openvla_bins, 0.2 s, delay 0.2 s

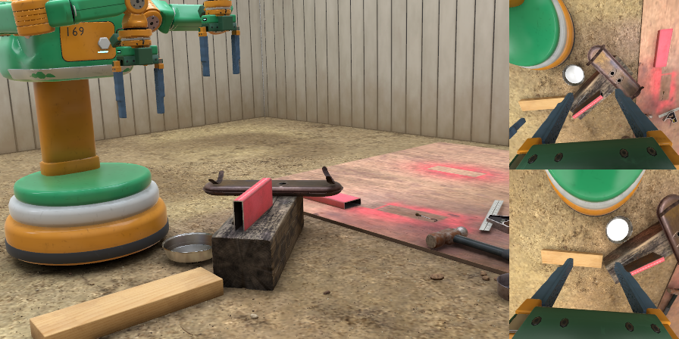R -246 -130 1320, 4 98 21, 80 -16 58, 80. L -85 -253 1545, 4 98 21, 80 -16 58, 80. Camera 537, -5 -98 -21

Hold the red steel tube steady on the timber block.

128 128 128 128 128 128 255 128 132 124 123 128 135 255
